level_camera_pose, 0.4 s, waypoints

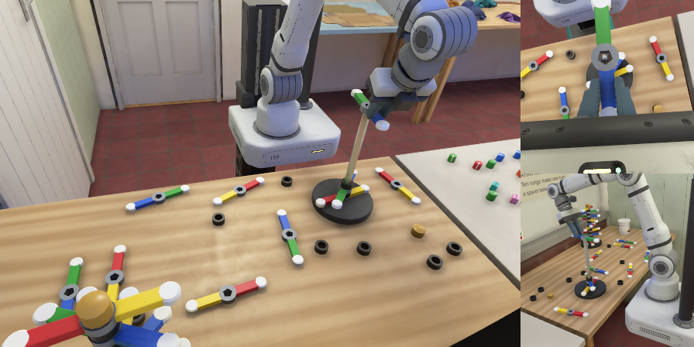R 268 330 631, -7 87 50, 99 0 14, 18. Base. Camera 1522, 3 63 78, 100 -5 0
R567582408493587550599500514018 B500500500

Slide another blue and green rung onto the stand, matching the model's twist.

R567622408493587550599500514013
